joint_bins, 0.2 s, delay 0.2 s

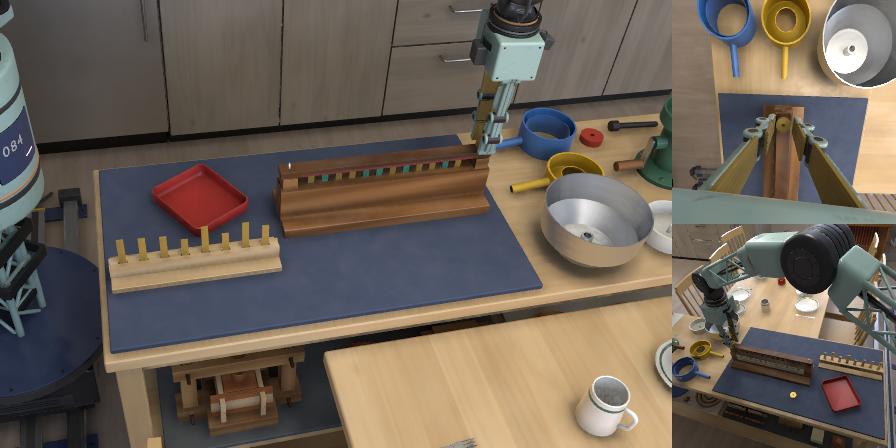R joints -12 60 57 0 63 168, 1033 220 166, 0 0 -100, 41 -91 0, 35. Torso joints 166. Base. Camera 1019 -1042 1081, -14 70 -69, 96 27 8

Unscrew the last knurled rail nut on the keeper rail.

128 128 128 128 128 128 0 128 128 128 128
